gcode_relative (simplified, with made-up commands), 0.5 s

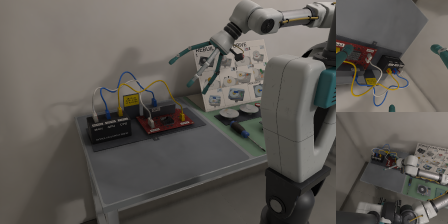R 468 -30 268, 28 61 -75, 9 76 65, 175, tips 0 -96 200, 84 48 200, -83 48 200. Base. Camera -228 540 607, 73 -50 -47, -57 -82 1

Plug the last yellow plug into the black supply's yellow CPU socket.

M2
